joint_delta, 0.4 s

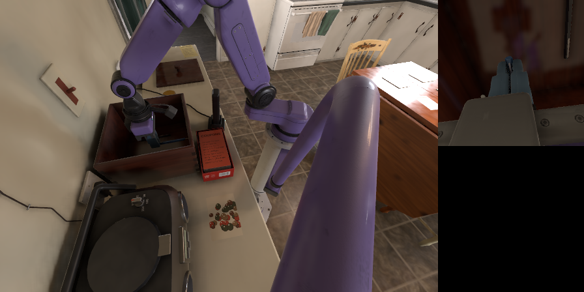R joints -16 -32 25 107 0 48 4, 371 308 97, 0 0 -100, 70 -71 0, 7. Camera 18 477 518, 30 -51 -80, -86 -51 0

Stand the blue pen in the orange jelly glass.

R512512388438512638454493
